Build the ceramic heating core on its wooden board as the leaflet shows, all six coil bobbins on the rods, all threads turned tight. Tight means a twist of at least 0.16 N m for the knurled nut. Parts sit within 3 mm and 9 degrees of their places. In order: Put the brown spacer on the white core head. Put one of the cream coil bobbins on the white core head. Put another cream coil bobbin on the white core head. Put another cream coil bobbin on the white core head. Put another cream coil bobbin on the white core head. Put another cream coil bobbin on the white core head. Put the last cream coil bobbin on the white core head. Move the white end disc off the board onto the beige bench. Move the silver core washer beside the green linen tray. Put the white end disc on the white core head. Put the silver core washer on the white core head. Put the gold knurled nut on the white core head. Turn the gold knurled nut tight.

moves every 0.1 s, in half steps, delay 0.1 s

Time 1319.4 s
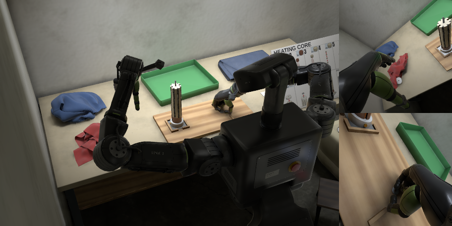C538 R548791619500600500417500555009t517526607i519556608m507543574r490540566l479539559e643727594 L456713543500600500537500407096t515512623i521394624m504394625r487393622l472396602e450693451

Rt500502499i500498499
Rt500505499i500497498m500500497r500501498l500500498
Rt500506499i500497498r500500497l501500497
Rm500500497r500500497
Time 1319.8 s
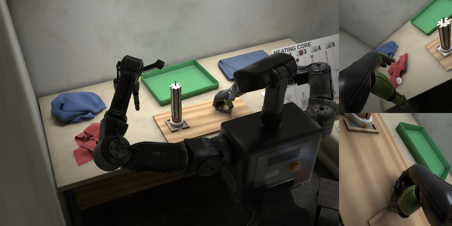C538 R548791619500600500417500555003t517530606i519552607m507543572r490541564l478539558e643727594 L456713543500600500537500407096t515512623i521394624m504394625r487393622l472396602e450693451

Rt500504501i500499501m499500503r500500502l500500502
Rt500504501l500500503
Rt500504500
Rt500505500
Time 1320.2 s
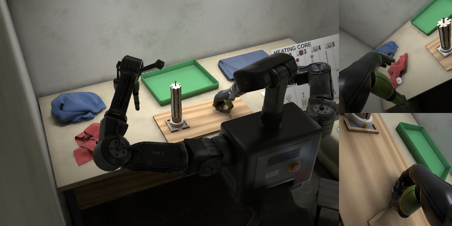C538 R548791619500600500417500555000t517534607i519551608m506543574r490540566l479539559e643727594 L456713543500600500537500407096t515512623i521394624m504394625r487393622l472396602e450693451

Rt500505500
Rt500505500
Rt500505500
Rt500501499i500499499
